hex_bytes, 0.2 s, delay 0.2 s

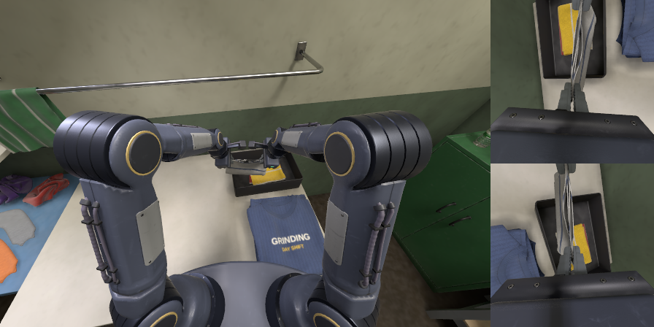R 75 552 499, -23 88 41, -1 -42 91, 4. L -63 551 499, 22 88 42, 1 43 -91, 5. Base. Head 0 49. Camera 1603, 0 75 66, 100 0 0

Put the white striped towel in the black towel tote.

72888881C7D480F7C3F588BC7AC85F8477E57C9F41800800800800800
